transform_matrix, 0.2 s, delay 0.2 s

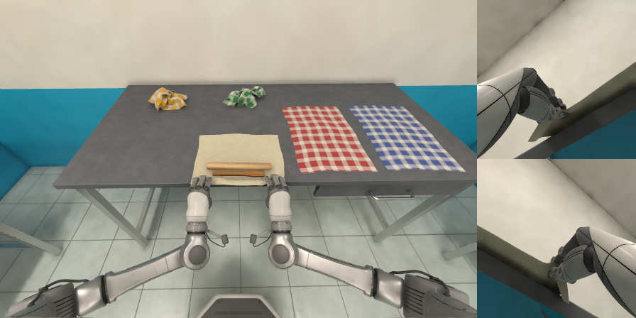R 524 -111 836, 95 1 -30, 30 0 95, 0, tips 17 42 136, 25 53 135, 6 55 137, -11 51 132. L 522 111 835, 95 1 -31, -31 0 -95, 0, tips 17 -42 136, 26 -52 135, 7 -53 137, -11 -51 131. Base. Head 0 48. Camera 132 0 1386, 67 0 -74, 0 -100 0
right matrix: -0.011 0.304 0.953 0.524 1.000 0.003 0.011 -0.111 0.001 0.953 -0.304 0.836; gripper: 0.000; thumb: 0.017 0.042 0.136; index: 0.025 0.053 0.135; middle: 0.006 0.055 0.137; ring: -0.011 0.051 0.132
left matrix: 0.008 -0.307 0.952 0.522 -1.000 -0.001 0.009 0.111 -0.002 -0.952 -0.307 0.835; gripper: 0.000; thumb: 0.017 -0.042 0.136; index: 0.026 -0.052 0.135; middle: 0.007 -0.053 0.137; ring: -0.011 -0.051 0.131
base: 0.000 0.000 0.000
head: 0.001 0.838

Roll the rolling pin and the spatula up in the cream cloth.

right matrix: -0.012 0.508 0.861 0.534 1.000 0.011 0.007 -0.112 -0.006 0.861 -0.508 0.844; thumb: 0.020 0.069 0.125; index: 0.021 0.040 0.130; middle: 0.006 0.044 0.132; ring: -0.011 0.052 0.132
left matrix: 0.009 -0.510 0.860 0.532 -1.000 -0.007 0.006 0.112 0.003 -0.860 -0.510 0.842; thumb: 0.020 -0.069 0.125; index: 0.022 -0.039 0.130; middle: 0.005 -0.044 0.132
head: -0.001 0.837
